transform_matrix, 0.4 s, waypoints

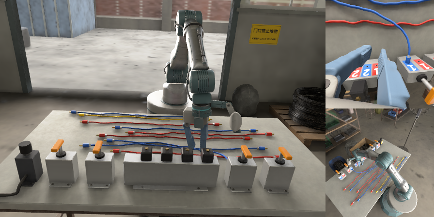R 664 57 888, 3 9 -100, 34 94 9, 22. Base. Camera 1417 -108 1369, -91 2 -40, 1 100 4
matrix: -0.940 0.340 0.027 0.664 0.341 0.936 0.090 0.057 0.005 0.094 -0.996 0.888; gripper: 0.022
base: 0.000 0.000 0.000

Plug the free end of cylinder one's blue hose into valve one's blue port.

matrix: -0.757 0.647 0.097 0.625 0.654 0.748 0.114 -0.093 0.002 0.150 -0.989 0.884
